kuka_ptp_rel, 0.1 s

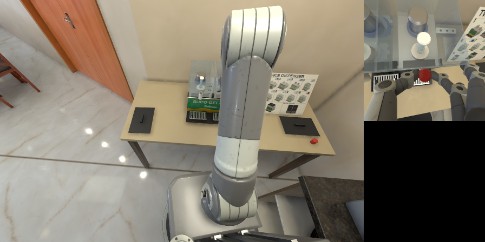R joints 3 28 -20 112 3 16 80, 635 -241 260, 39 -27 -88, -34 -93 14, 23, tips 0 -24 174, 30 94 176, 0 22 178, -30 96 176. Torso joints 824. Base. Camera 10 146 922, 56 -8 -82, -15 -99 0

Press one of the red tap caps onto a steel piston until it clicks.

PTP_REL {A1 0.51, A2 0.25, A3 0.59, A4 0.11, A5 0.37, A6 -0.52, A7 -0.14}
GRIP(8.1)
